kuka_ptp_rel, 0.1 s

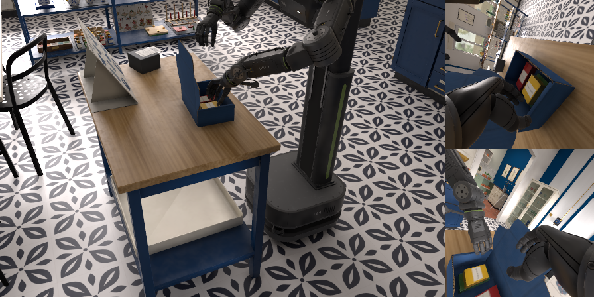R joints 21 30 -29 131 37 -69 20, 455 -44 1043, 18 34 -92, 77 53 34, 36, tips 13 15 105, 18 63 105, 3 64 105, -10 64 102, -23 66 92. L joints 71 49 -105 103 78 -21 -48, 489 113 881, 42 -3 -91, 5 100 -1, 28, tips 13 -19 104, 17 -60 105, 3 -61 105, -11 -61 103, -23 -63 92. Torso joints 802. Base. Camera 1010 1379 1651, -32 -74 -59, -92 39 0

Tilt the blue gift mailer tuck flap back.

R: PTP_REL {A1 1.96, A2 -0.27, A3 -0.97, A4 -0.79, A5 -2.74, A6 -0.29, A7 4.77}
R: GRIP(36.5)
L: PTP_REL {A1 -0.05, A2 -0.09, A3 -0.03, A4 -0.14, A5 0.07, A6 0.06, A7 -0.09}
L: GRIP(29.6)
